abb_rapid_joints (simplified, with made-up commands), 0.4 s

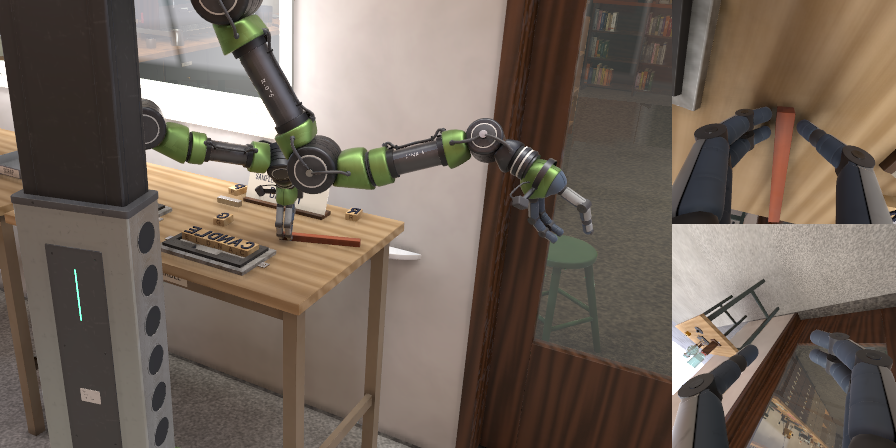R joints 86 22 87 -32 -45 -127, 92 -913 265, 4 -57 -82, 54 71 -46, 57, tips 0 -38 146, 12 37 146, -12 36 147. L joints -58 28 50 -41 -63 -102, 438 -226 24, 1 0 -100, 100 10 2, 27, tips 0 23 145, 12 -22 147, -12 -22 147. Torso joints 790. Base. Camera -1246 -790 795, 89 23 -39, 26 -97 3
T_ROB_R: MoveAbsJ [85.7,22.4,87.0,-32.2,-45.2,-126.7], v10, fine, tool0;
T_ROB_R: g_MoveTo 56.9;
T_ROB_R: Set_thumb [0.0,-37.5,145.5];
T_ROB_R: Set_index [11.5,37.0,146.5];
T_ROB_R: Set_middle [-11.5,35.9,146.6];
T_ROB_L: MoveAbsJ [-58.0,27.6,50.0,-41.0,-63.5,-102.2], v10, fine, tool0;
T_ROB_L: g_MoveTo 27.4;
T_ROB_L: Set_thumb [0.0,22.8,145.3];
T_ROB_L: Set_index [11.5,-21.7,146.7];
T_ROB_L: Set_middle [-11.5,-21.6,146.7];
Set_torso [789.6];
Set_base [0.0,0.0,0.0];

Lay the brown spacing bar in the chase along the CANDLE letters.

T_ROB_R: g_MoveTo 56.7;
T_ROB_R: Set_thumb [0.0,-37.1,145.5];
T_ROB_R: Set_index [11.5,36.7,146.4];
T_ROB_R: Set_middle [-11.5,35.8,146.7];
T_ROB_L: MoveAbsJ [-57.9,27.8,49.3,-41.2,-63.0,-101.8], v10, fine, tool0;
T_ROB_L: g_MoveTo 14.3;
T_ROB_L: Set_thumb [0.0,16.3,145.1];
T_ROB_L: Set_index [11.5,-14.0,146.6];
T_ROB_L: Set_middle [-11.5,-14.0,146.6];
Set_base [0.0,0.1,0.0];
